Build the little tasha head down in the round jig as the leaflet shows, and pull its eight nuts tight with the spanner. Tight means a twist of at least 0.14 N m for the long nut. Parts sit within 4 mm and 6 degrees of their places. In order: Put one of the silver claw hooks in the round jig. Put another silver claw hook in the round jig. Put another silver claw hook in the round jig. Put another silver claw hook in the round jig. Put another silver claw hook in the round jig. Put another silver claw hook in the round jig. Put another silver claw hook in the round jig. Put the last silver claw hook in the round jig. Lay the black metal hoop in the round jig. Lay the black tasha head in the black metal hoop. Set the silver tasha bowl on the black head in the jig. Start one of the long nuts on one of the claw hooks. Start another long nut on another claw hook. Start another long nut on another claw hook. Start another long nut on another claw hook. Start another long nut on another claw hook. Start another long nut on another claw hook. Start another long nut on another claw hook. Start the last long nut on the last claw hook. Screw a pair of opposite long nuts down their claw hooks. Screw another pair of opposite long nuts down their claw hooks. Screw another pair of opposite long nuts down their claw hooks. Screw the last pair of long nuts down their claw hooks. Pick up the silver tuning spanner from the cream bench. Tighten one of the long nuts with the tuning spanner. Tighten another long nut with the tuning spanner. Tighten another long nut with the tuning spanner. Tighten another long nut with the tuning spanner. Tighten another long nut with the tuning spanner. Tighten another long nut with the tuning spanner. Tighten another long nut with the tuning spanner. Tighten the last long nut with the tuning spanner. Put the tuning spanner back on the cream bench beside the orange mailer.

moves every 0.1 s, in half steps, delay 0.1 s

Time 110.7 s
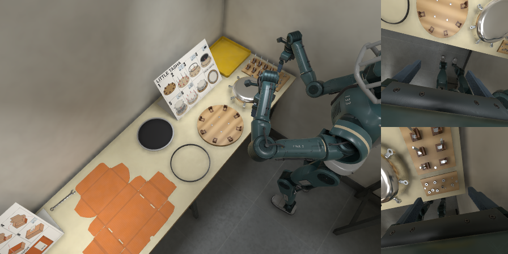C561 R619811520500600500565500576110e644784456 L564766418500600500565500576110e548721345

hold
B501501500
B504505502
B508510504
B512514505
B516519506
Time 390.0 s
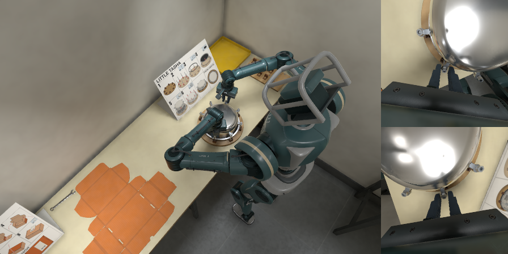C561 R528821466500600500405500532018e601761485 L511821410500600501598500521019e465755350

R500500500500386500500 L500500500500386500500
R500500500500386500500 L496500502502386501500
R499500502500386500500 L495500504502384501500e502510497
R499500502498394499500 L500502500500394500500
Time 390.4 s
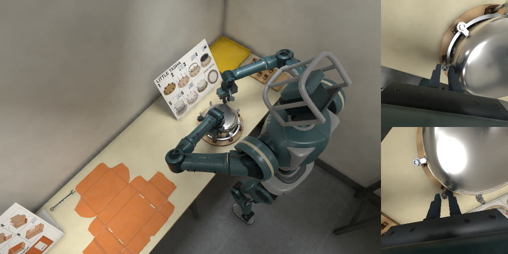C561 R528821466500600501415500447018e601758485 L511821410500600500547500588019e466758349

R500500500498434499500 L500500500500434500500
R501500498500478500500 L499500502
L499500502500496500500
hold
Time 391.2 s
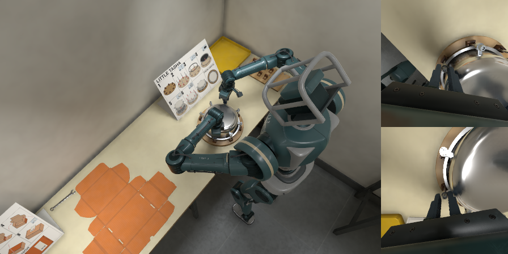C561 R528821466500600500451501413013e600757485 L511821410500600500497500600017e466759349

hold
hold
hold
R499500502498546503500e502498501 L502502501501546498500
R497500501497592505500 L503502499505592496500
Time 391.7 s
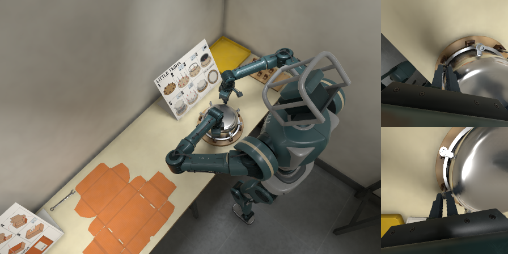C561 R528821466500600500451500413010e600757485 L511821410500600500497500600011e466759349

R497500501497604505500 L503502499505606496500
R497500501497604505500 L503502499505608496500
R497500501495606504500 L503502499504610498500e497486498
R498500499496608502500 L503500499503610499500
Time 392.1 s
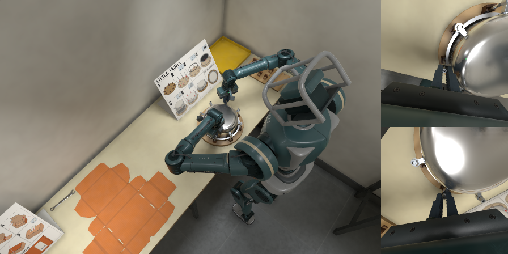C561 R528821466497600499405496469010e603759486 L511821410503600502567496574011e465757348

R497500501496608499500e501508498 L502500501503610499500
R497500501496606499500 L502500501504610501500
R497500501496606499500 L502500501504610501500e498486503
R497500501496608499500 L502500501504610501500
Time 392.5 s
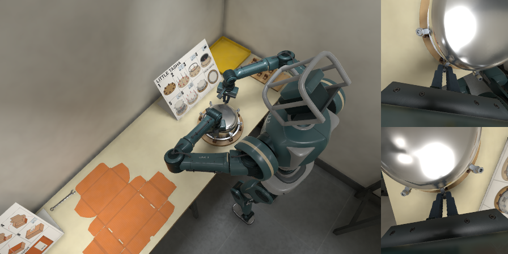C561 R528821466496600499412497548010e603761485 L511821410504600502600496500011e465754348

R497500501496608499500 L502500501504608501500
R497500501497606501500 L500500500504608501500e498484503
R497500501497606501500e502512497 L500500500504610501500
R497500501496608499500 L500500500505610503500
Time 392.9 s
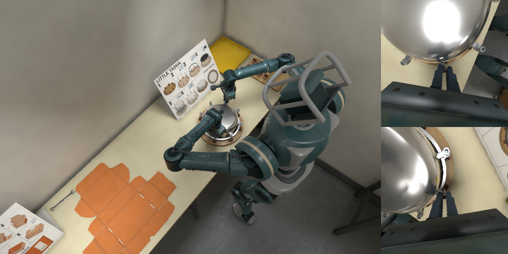C561 R528821466496600499476500597010e604765484 L511821410504600502567499426011e465751349

R497500501496608499500 L500500500505610503500
R499502502496606499500 L500500500503608502500
R499502502496606499500e502512497 L499500502504608501500
R498502503496608499500 L499502502504610501500
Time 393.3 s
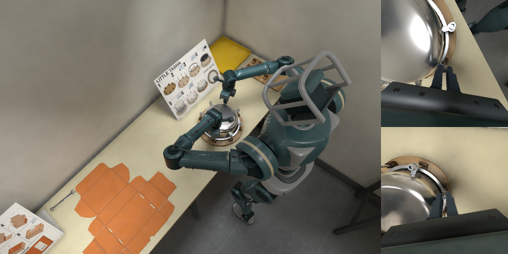C561 R528821465496600499554503584010e604769483 L511821410504600502489502401011e465749350

R498502503496608499500 L502502501506610502500e499486504
R498502503496600499510 L502502501506600502510
R498502503497562501508 L502500501504562501508
R499502502499520502500 L500500500502522501500
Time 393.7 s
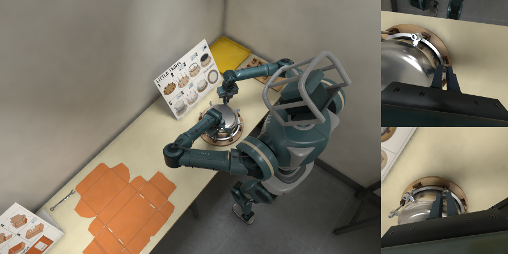C561 R527821466496600499598504519015e604772482 L511821410504600502420505440015e464746351

L502500501500504500500
R502498501500500500500
hold
R500500500
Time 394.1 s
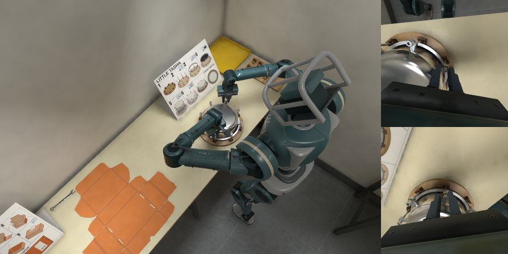C561 R527822466495600499599505510018e604772481 L511821410504600502415504448018e464746351

hold
hold
R498484499502488497500 L502484501499490504500
R496472499503472492500 L504472501497474508500
R488478499502440494500 L509478501497440505500
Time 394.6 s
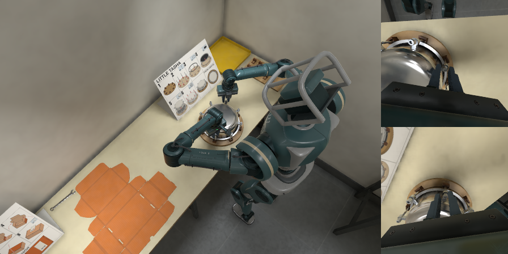C561 R527819466497600499598503517018e603772482 L511819410502600502418502443019e464746352

R482492498501408498500 L513492502499410502500e503502514
R479498498501394498500 L519498500500398500500e503506514
R478498500502392501500 L521498502501392498500e504512512
R479498498500390500500 L521498502501392498500e504512512
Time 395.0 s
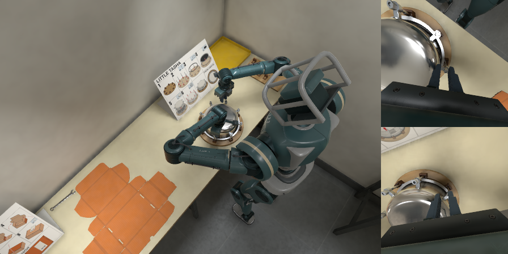C561 R523817465500600500565500576018e598767481 L515817410500600501472501404019e465745355

R478498497500388500500 L521498502500392500500
R478498497500390500500 L521500502500392500500
R478498500500392500500 L519500500501390498500
R477498499500390500500e477478495 L518498502501390498500
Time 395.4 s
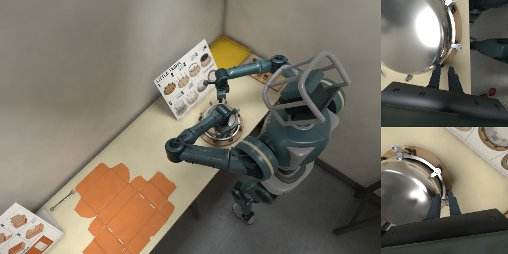C561 R519817465500600500487500599018e594763480 L519817410500600501552501414019e466749358

R478498497500390500500 L521498502498392499500
R478498497500390500500 L521498502500392500500e506516516
R479498498500390500500 L521498502501392498500e506512513
R479498498499390502500 L521498502501392498500
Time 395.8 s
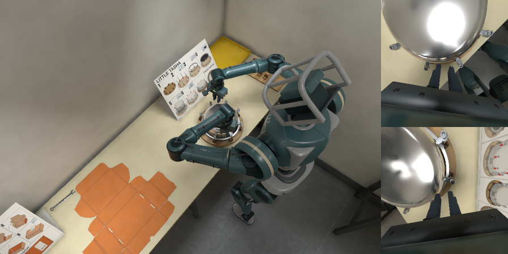C561 R514816465500600500417500556018e589759479 L524816411500600501598501481019e467753361

R479498498499390502500 L519498500500392500500
R478498497502390501500 L518498502500392500500
R477498499502392501500e479486488 L519500500501392498500
R479498498500398500500e479484488 L521500502501392498500
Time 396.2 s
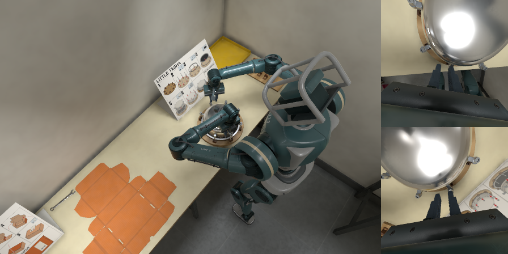C561 R509816464499600500403499476018e584757477 L528816411500600501580500559019e469757363

R481500500500408500500 L521498502501394498500
R487506498499430502500 L518498502500400500500e508518513
R493510500500454500500 L516500501500408500500e508516513
R497506501500478500500 L513506502500432500500
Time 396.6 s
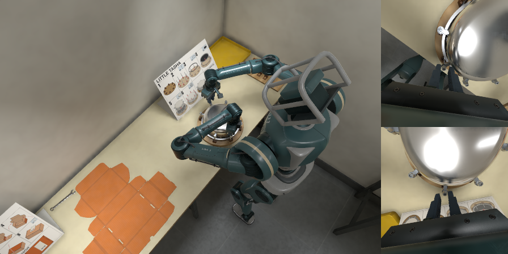C561 R505817464499600500435499424018e581755474 L532815411500600501515499599019e471762366

R498502499 L507510500500458500500
L503506499501478498500
hold
L500500500
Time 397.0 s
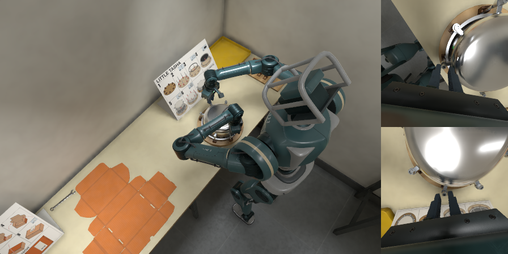C561 R505817464499600500439499421018e580756474 L534817411500600501486499599019e472765367

hold
R500502500 L500502500
R500512500502496501500 L501514498
R502522501503492499482 L499524497499500502482
R502516501 L498518499
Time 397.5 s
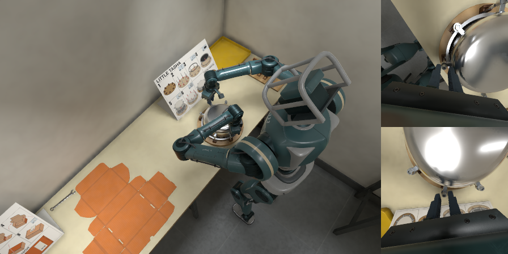C561 R505819464499600500441500419018e580756474 L534819411500600501487499599019e472766367

hold
hold
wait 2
R500500500500544500500 L500502500498548499500
R500502500499590502500 L500502500498596499500
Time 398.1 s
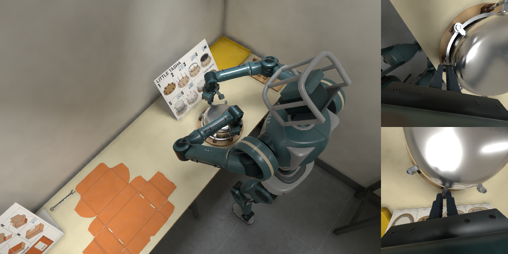C561 R505820464500600501442501419010e580757473 L534820411500600501487499599011e473767366

R500502500499606502500e500504500 L500502500500614500500e494470508
R500502500500604500500 L500502500500616500500
R500502500500606500500 L500502500500616500500
R500502500500606500500 L500502500500614500500
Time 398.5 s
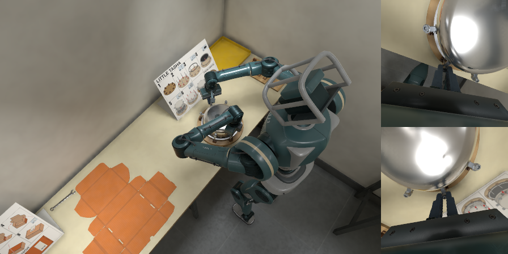C561 R505820464499600501402500479010e580758473 L534820411500600500561500579011e472762368

R499502502500606500500 L502502501498614499500e498474511
R497502501500606500500 L502502501498614499500
R500502500500606500500e503504499 L502502501500614500500
R500500500502606501500 L502502501500614500500
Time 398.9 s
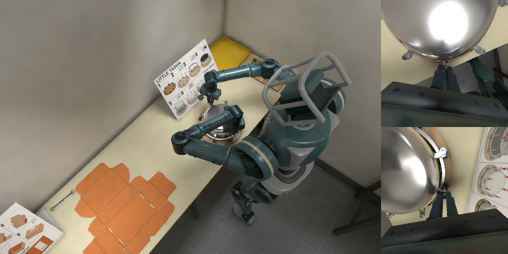C561 R505820464500600500417500556010e580761472 L534820411500600500600500504011e471756370

R499502502502604501500 L502502501500614500500
R499502502499604502500 L502502501500614500500e499474509
R499500502499606502500 L502502501500614500500
R500500500500606500500e501506498 L502502501500612500500
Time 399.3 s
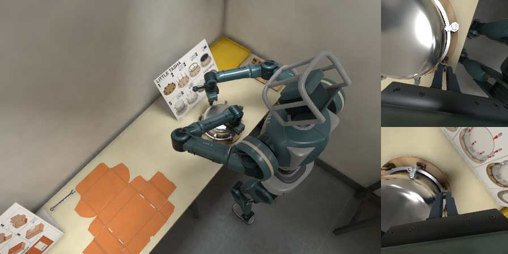C561 R505820464500600501484499599010e580762472 L534820411500600500567500426011e471751372

R500500500502608501500 L502502501500614500500
R499500502502606501500 L502502501500614500500
R499500502499606502500 L502502501500616500500
R500500500499606502500e499508497 L502502501500614500500e501474510
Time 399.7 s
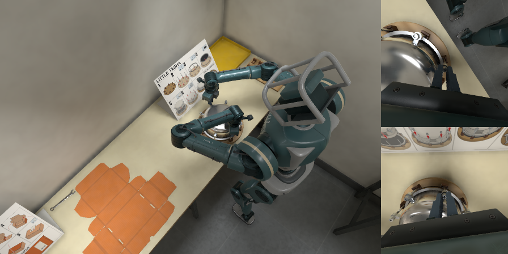C561 R505820464500600501560499580010e581765471 L534820411499600500488500401011e471747373

R500500500502606501500 L502500501500614500500
R499500502502604501500 L502500501500612500500
R499500502501606503500 L502500501501614498500
R500500500501606503500 L502500501500614500500
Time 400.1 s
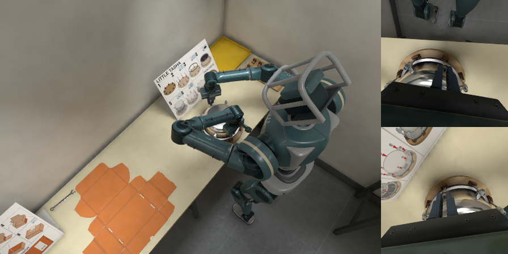C561 R505820464500600501599500512010e581767470 L534820411499600500416499445011e472742375

R500500500499606502500e501510496 L502500501500614500500
R500500500500604500500 L502500501500614500500
R499500502500604500500 L502500501500614500500
R499500502501600503510 L502500501500606500510
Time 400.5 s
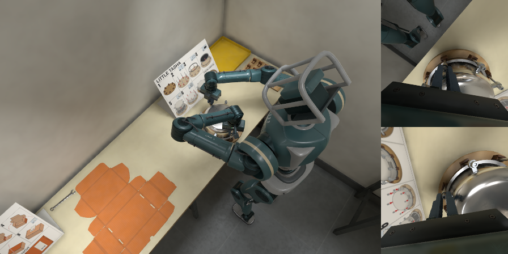C561 R505820464500600500577500436010e581770469 L534820411500600500404500529011e473738377

R500500500501560503508 L502500501500564500508
R500502500500520500500 L500502500500522500500
hold
hold
